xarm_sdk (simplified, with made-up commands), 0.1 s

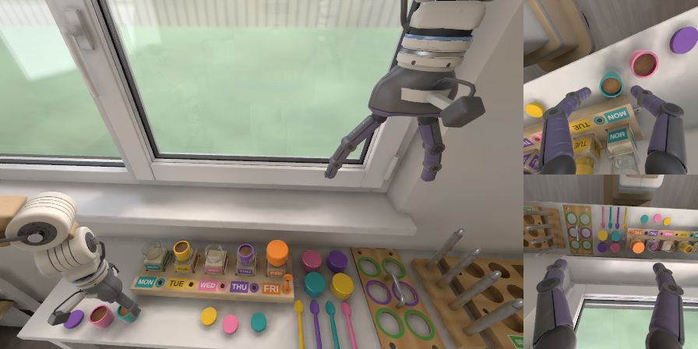R 375 -163 446, 0 0 -100, 0 100 0, 126, tips 0 -74 146, 0 74 147. L 305 358 68, 0 0 -100, 34 94 0, 60, tips 0 38 146, 0 -38 147. Base. Camera 106 6 643, 79 4 -61, 5 -100 0
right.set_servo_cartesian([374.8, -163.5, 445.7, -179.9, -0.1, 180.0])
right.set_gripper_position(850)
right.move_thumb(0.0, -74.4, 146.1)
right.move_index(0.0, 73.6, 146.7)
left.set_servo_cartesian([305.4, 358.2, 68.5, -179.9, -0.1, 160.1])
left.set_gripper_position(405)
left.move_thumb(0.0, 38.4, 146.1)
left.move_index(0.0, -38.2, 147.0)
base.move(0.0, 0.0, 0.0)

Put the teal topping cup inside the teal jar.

right.set_servo_cartesian([375.0, -163.7, 445.6, -180.0, -0.1, 180.0])
left.set_servo_cartesian([306.4, 358.1, 54.8, -179.9, -0.1, 160.1])
left.set_gripper_position(341)
left.move_thumb(0.0, 33.4, 146.1)
left.move_index(0.0, -34.0, 146.9)
base.move(0.2, -0.1, 0.0)
